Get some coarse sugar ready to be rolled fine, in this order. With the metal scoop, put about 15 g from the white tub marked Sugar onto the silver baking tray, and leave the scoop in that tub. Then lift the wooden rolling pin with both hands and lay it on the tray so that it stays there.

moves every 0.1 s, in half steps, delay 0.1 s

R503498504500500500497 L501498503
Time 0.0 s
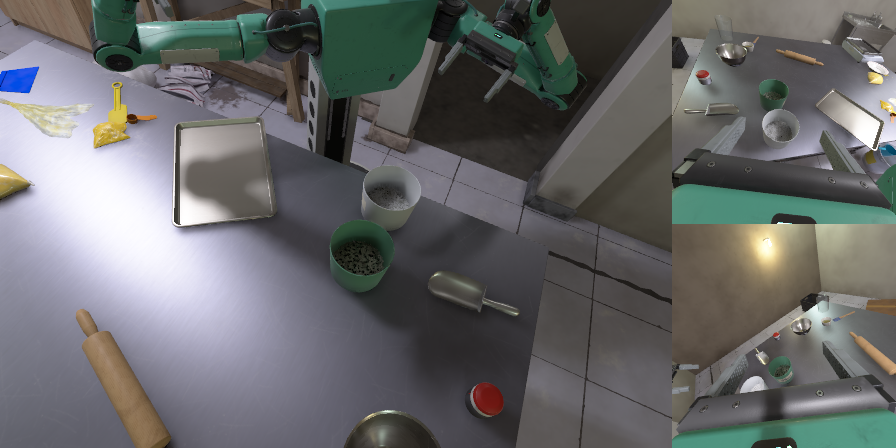C556 R457579407556534424417514445110e382641466 L581630434442554439426496567110e677664488

R505510498
R508530488500498504500
R515554474503496508497
R523576463504494509495
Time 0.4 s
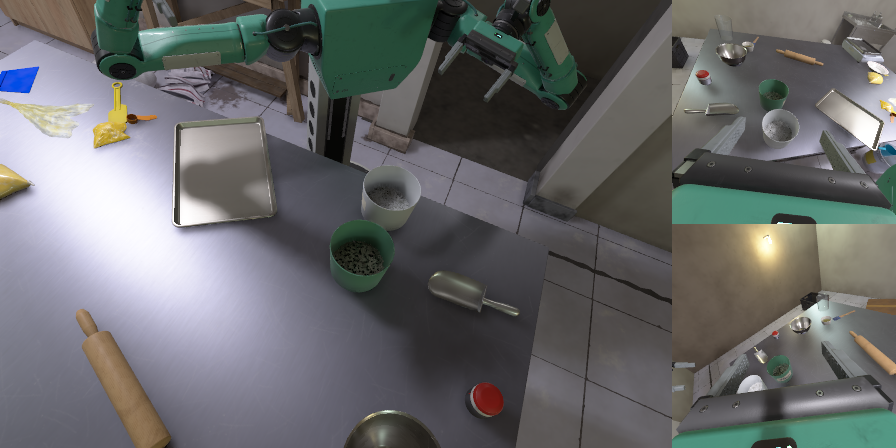C556 R459586404556536425418512444104e385647460 L581630434442554439426496567110e677664488

R531588457504494511500
R535592457504494513497
R540588460504492513500
R544586462504492513497
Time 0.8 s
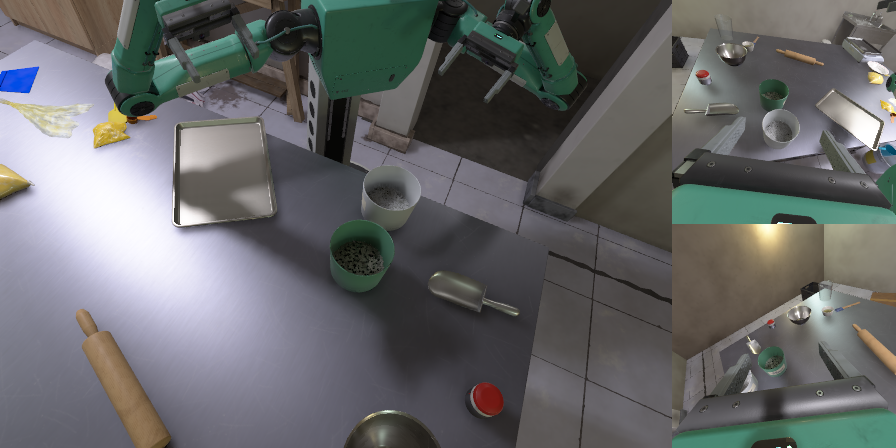C556 R466606394556543430420507440099e392663448 L581630434442554439426496567110e677664488

R550582463506492514500
R557580462505492516497
R561576464505492516500
R565574466506492514497e508494484
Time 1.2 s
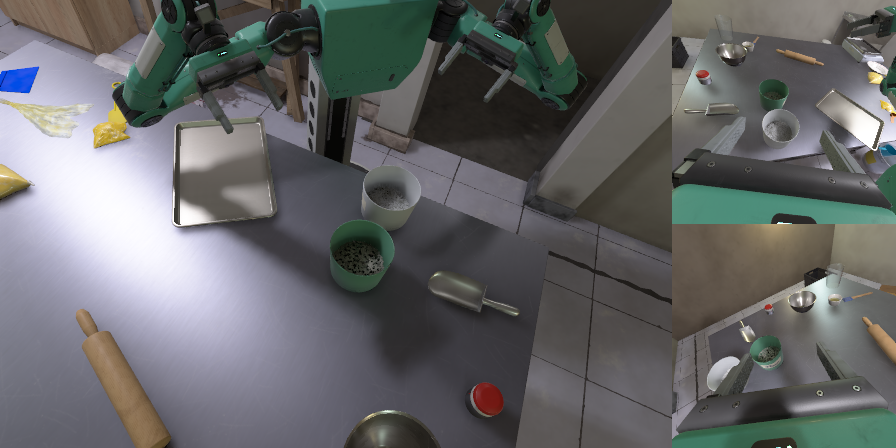C556 R478625384555553435424500436093e393666447 L581630434442554439426496567110e677664488

R568570467504492513500e529508461
R574568466503490515500e548522441
R577562467505490516500
R579562468506492514495
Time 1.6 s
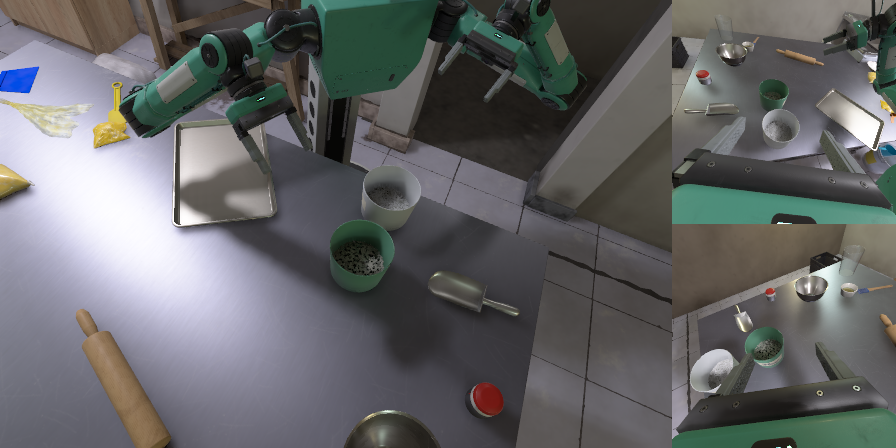C556 R494640376553561441429495430090e402669435 L581630434442554439426496567110e677664488

R580558471504492513500
R583556473503492515497
R585554474503492515500
R585552474504492513497
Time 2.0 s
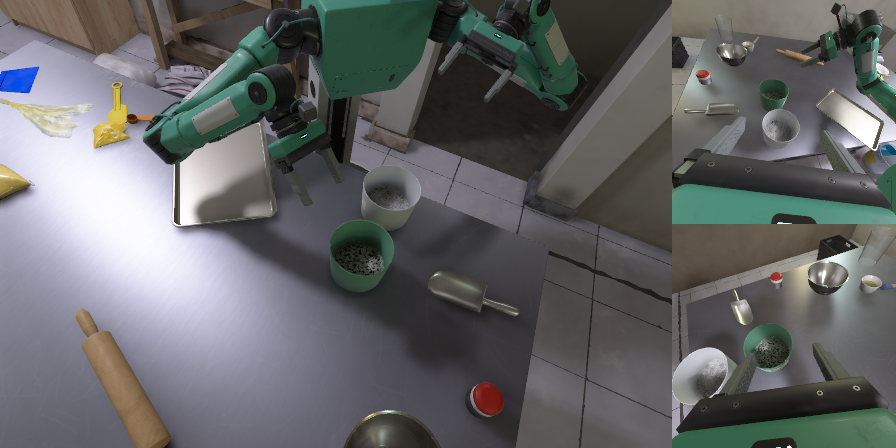C556 R512654369549569447434489426082e419675422 L581630434442554439426496567110e677663488

R585550474504492513500
R587548475504492513497
R589546475504494513500
R589546475504494513500
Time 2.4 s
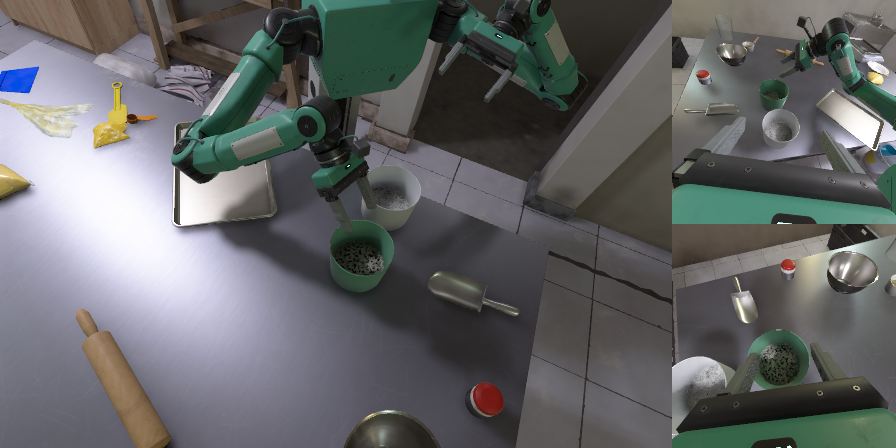C556 R532665363544576452440486422076e437678412 L581630434442554439426496567110e677663488

R590542476504492513500
R590540476504492513495
R591540479503492513500
R591538479504494511497
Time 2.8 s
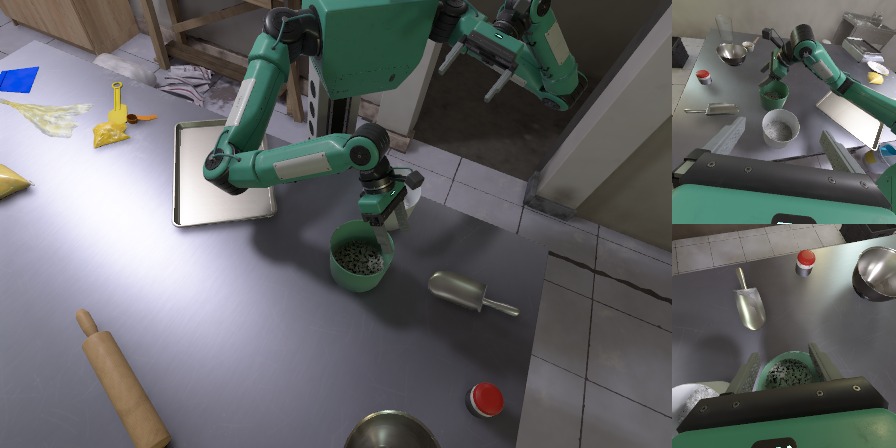C556 R553675357538582458446482417071e456678406 L581630434442554439426496567110e677663488

R591538479505494512500
R592536477504492511497
R591534479504492511500
R593534480504494511497
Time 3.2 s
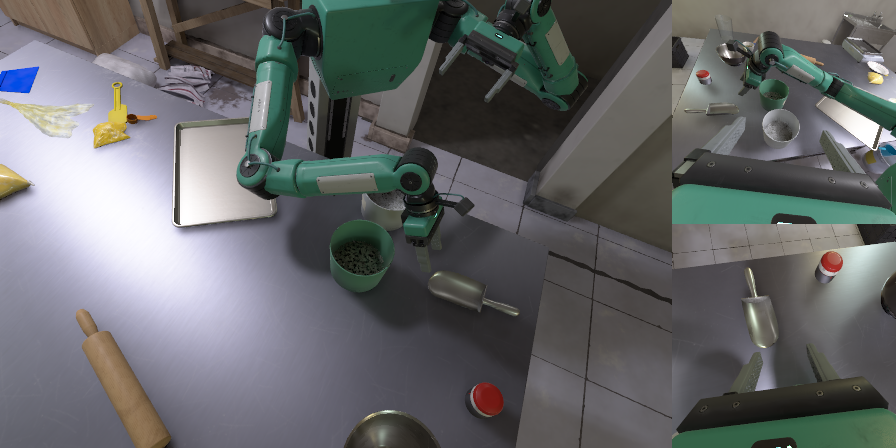C556 R574684352532587463453481414065e477675403 L581630434442554439426496567110e677663488

R593532480504494511500e608484503
R595532481504494511500
R591530479504494511500
R591530479504494511500
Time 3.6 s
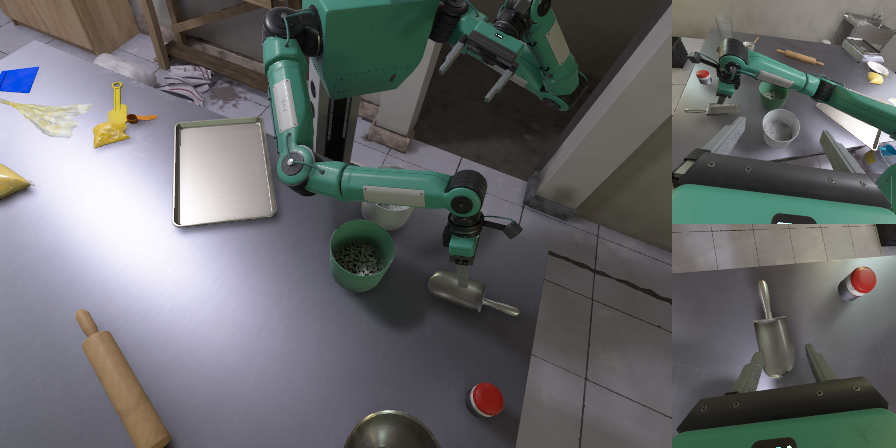C556 R595691347525591468459480411062e501670405 L581630434442554439426496567110e677663488

R579524482502494510500
R560518488501496507500
R532510494501498503500 L496498503
R508502497
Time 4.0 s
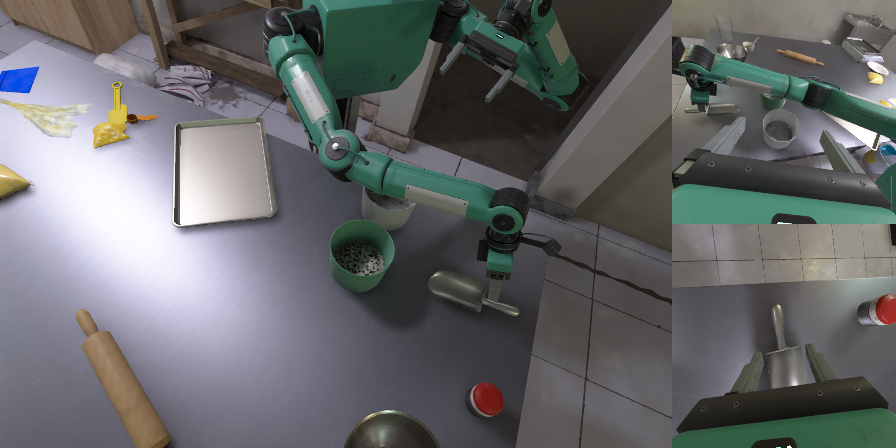C556 R609696345520593470464479409062e520662410 L582630434442554439426496567110e677663488

hold
hold
hold
hold
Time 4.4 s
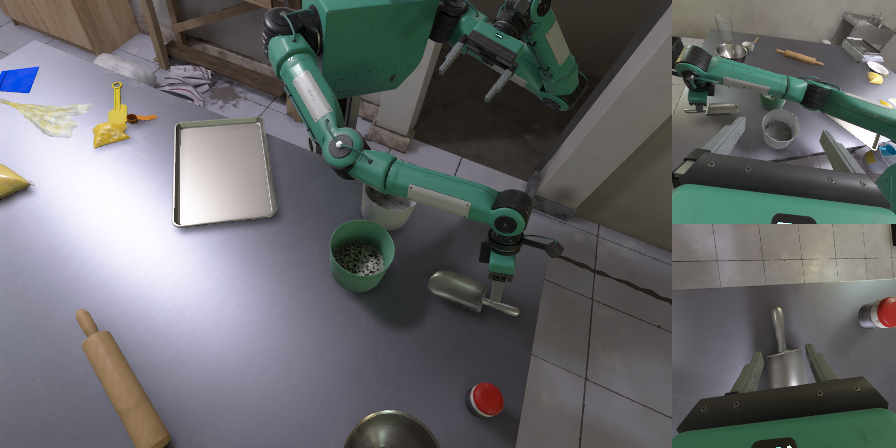C556 R609696344521593470463479409062e520662410 L581630434442554439426496567110e677663488

hold
hold
R494496504
R493496505
hold
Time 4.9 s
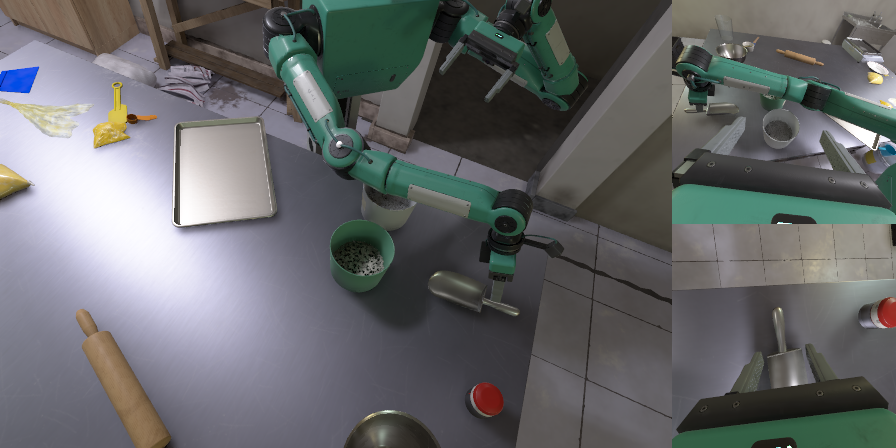C556 R609696344521593470463479409062e519663410 L581630434442554439426496567110e677663488

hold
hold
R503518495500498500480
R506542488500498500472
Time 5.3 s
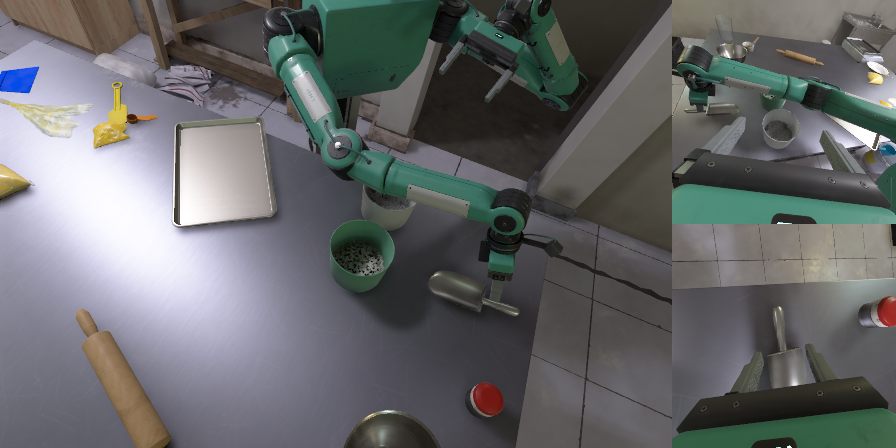C556 R609698344521593470464479409048e520663411 L581630434442554439426496567110e677663488

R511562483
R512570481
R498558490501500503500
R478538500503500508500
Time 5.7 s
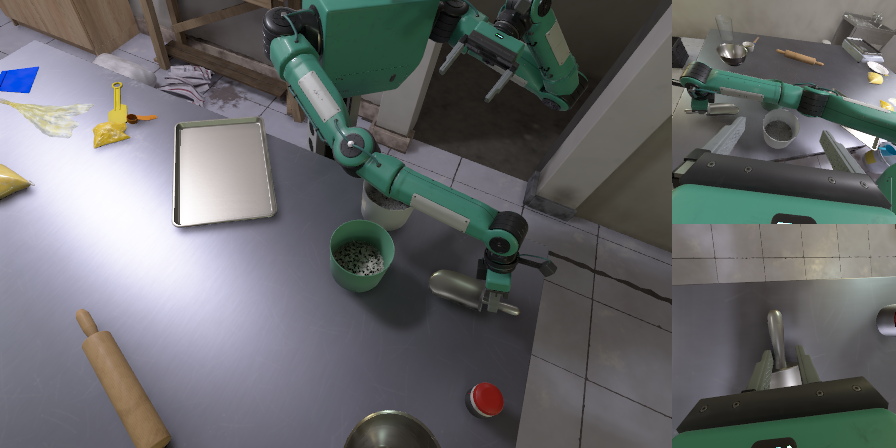C556 R612712340520594471464479409034e527665415 L582630434442554439426496567110e677663488

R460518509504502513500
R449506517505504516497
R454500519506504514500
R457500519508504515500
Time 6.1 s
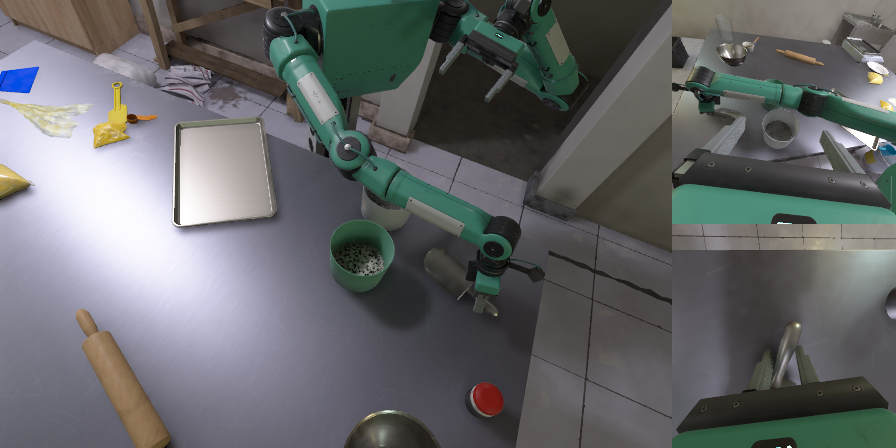C556 R603714343509596474465479409031e523667412 L581630434442554439426496567110e677663488

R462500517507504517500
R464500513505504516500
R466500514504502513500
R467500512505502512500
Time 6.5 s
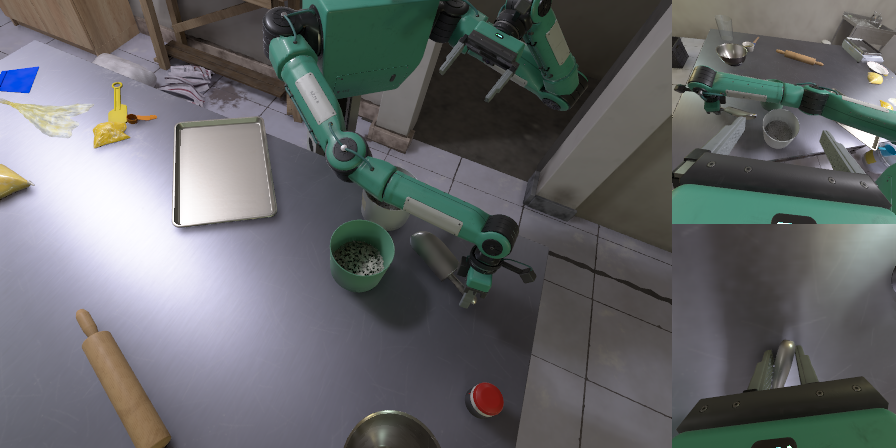C556 R596715346497598478464479409031e521667411 L581630434442554439426496567110e677663488

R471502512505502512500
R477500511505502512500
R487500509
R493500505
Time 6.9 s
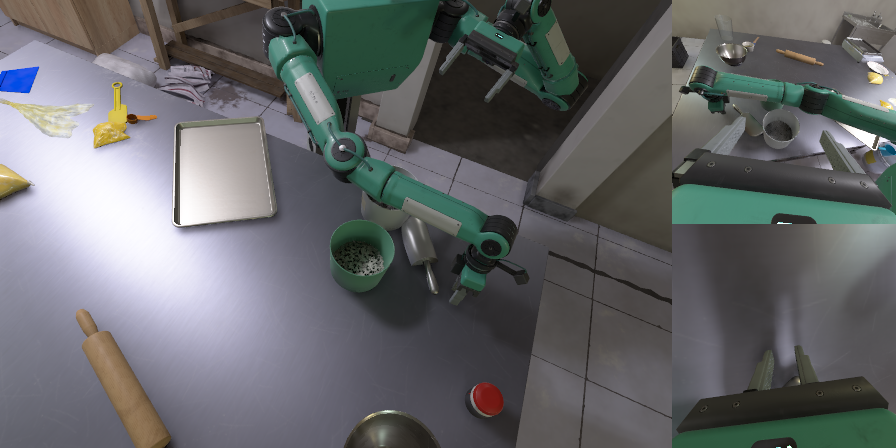C556 R591715347489598482465479409031e521666411 L581630434442554439426496567110e677663488

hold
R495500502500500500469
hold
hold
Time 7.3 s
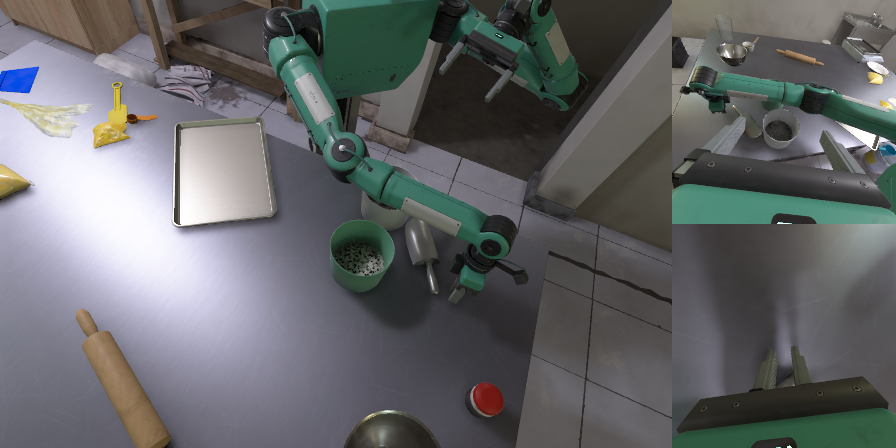C556 R591716347489598482464479409000e520667411 L581630434442554439426496567110e677663488

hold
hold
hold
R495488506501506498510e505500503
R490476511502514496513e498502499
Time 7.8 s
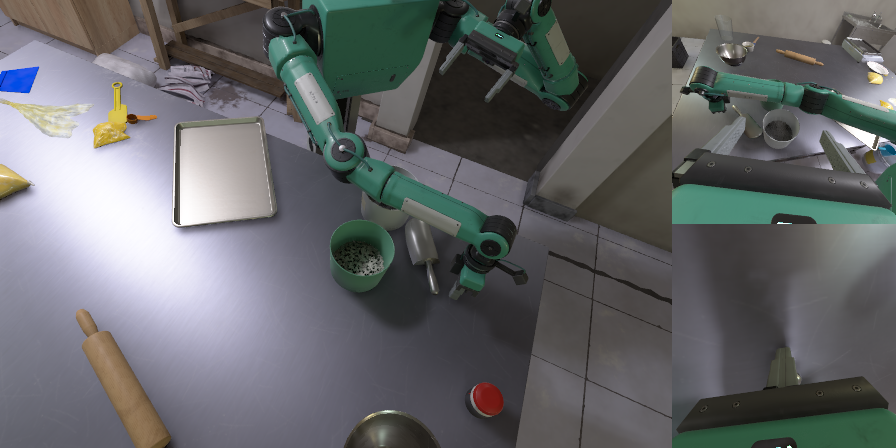C556 R591715347489598482463480409000e520667411 L581630434442554439426496567110e677663488

R485466517502524496500
R481458520503532495506
R481460520504534493500
R481468520504534493506
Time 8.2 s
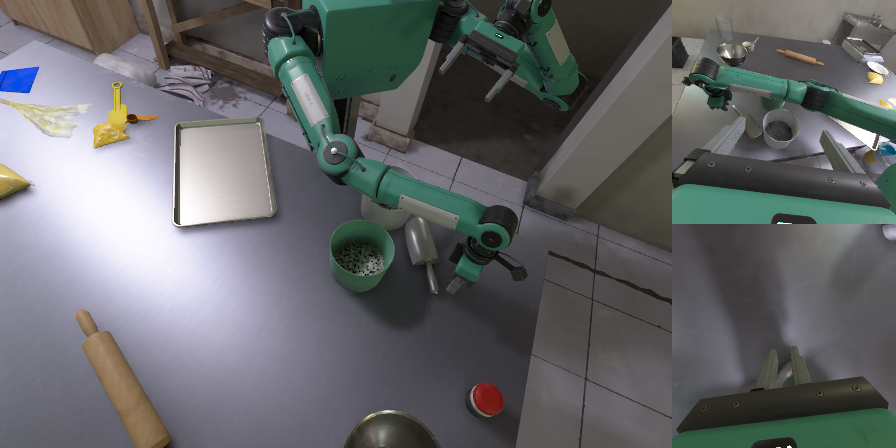C556 R588707351490599486443483419019e516667409 L581630434442554439426496567110e677663488

R480480521504534493500
R480488521505534494507
R481498520505534494500
R483504520504534493506
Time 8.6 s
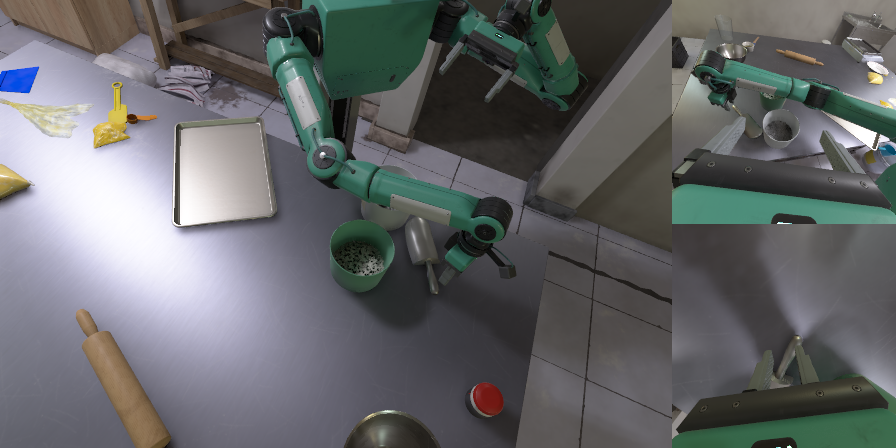C556 R584704355492599492423489437032e511670408 L581630434442554439426496567110e677663488

R481506520503534495500
R481506520503534495500e478512495
R483506520504534493500e476510494
R481508520504534493500e471510494
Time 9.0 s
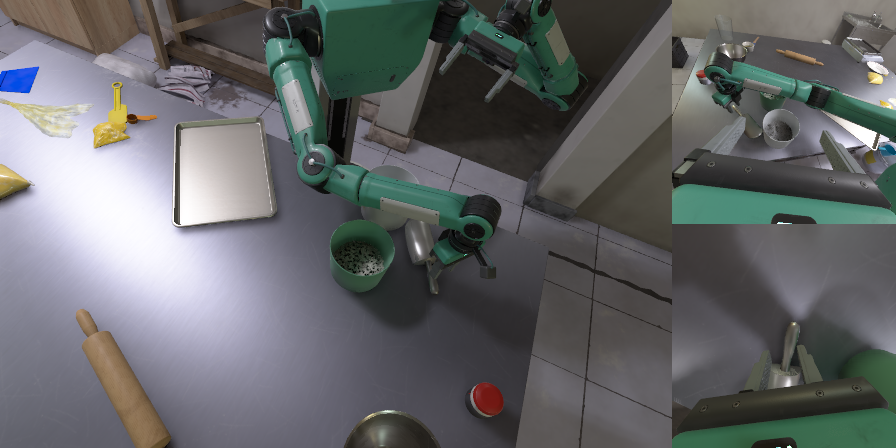C556 R580706359495600496409494459038e504674407 L581630434442554439426496567110e677663488

R483508520505534494500e471506494
R484506519505532494503e471502494
R486504515503524495500e476502494
R490502511502518496500e484498496
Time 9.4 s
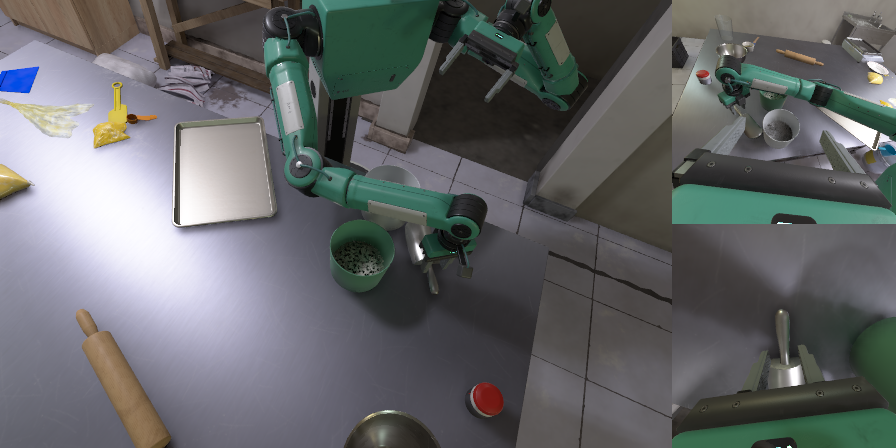C556 R577708363499600499402499481041e497675405 L581630434442554439426496567110e677663488

R495500506
R496498503
hold
hold
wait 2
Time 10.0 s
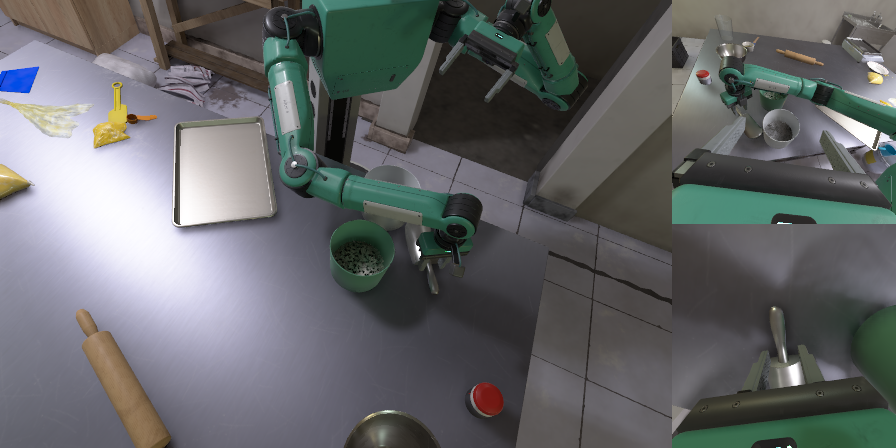C556 R577708363500600500401500485041e496675405 L581630434442554439426496567110e677663488

hold
R499498502
hold
R499498502
R499498502
hold
R499500502500502500494
R500512504
R501528507500502500492
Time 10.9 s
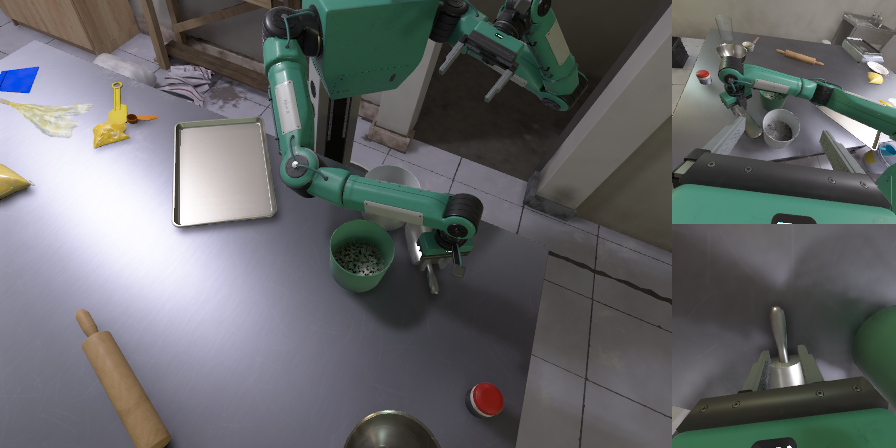C556 R577709363500600500401500485035e496675405 L581630434442554439426496567110e677663488

R500536509
R500534509501502498500
R499526506
R497518505
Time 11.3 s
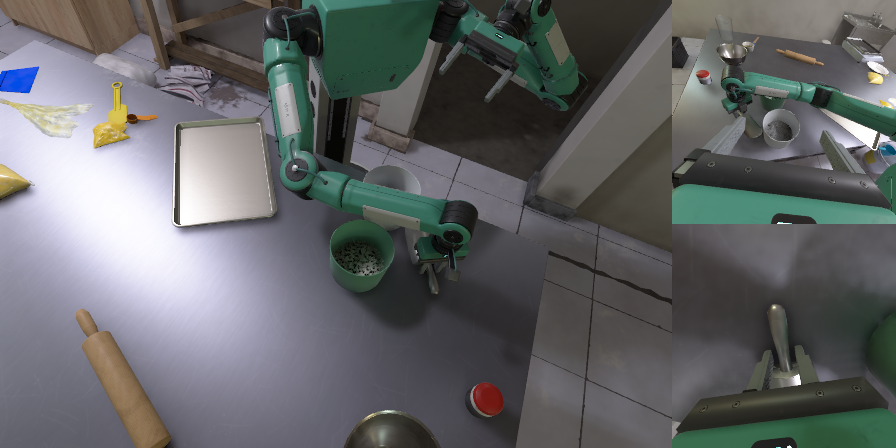C556 R578717365500600500401501487032e496679406 L581630434442554439426496567110e677663488

R498510504
R498512504500500500468
hold
hold
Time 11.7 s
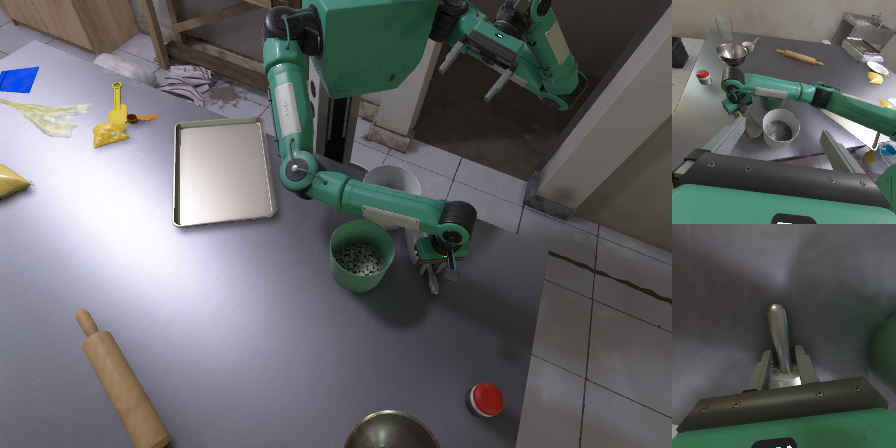C556 R577717365500600500401500487016e495679406 L581630435442554439426496567110e677663488

hold
hold
hold
R502486492
